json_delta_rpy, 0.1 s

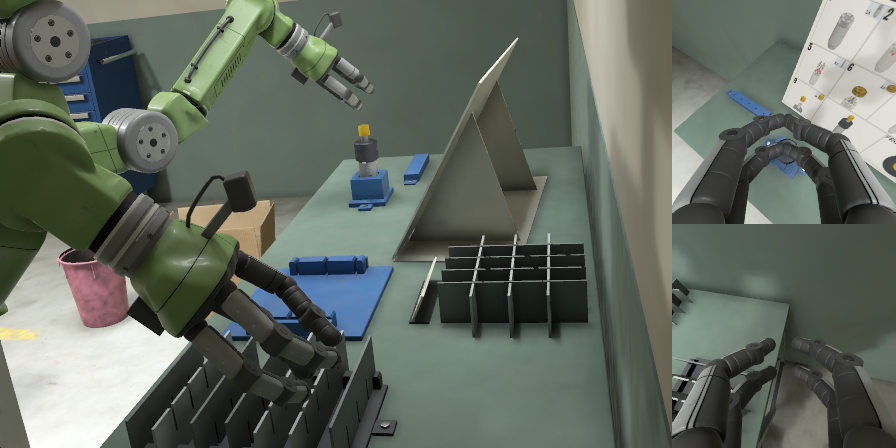R 599 -303 167, 69 16 -71, 23 -97 0, 17, tips 18 -16 146, 18 17 146, -18 17 146, -18 -17 146. L 433 623 198, 58 40 -71, 56 -83 0, 0, tips 18 5 145, 18 -5 146, -18 -5 145, -18 5 145. Base. Camera 798 -843 469, -27 91 -32, 96 25 -12

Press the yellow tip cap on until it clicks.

{"left": {"position": {"x": -8.5, "y": 3.0, "z": 10.8}, "thumb": {"thumb_x": 0.0, "thumb_y": 5.2, "thumb_z": 2.0}, "index": {"index_x": 0.0, "index_y": -7.5, "index_z": 4.0}, "middle": {"middle_x": 0.0, "middle_y": -7.7, "middle_z": 3.6}, "ring": {"ring_x": 0.0, "ring_y": 7.6, "ring_z": 3.5}}}
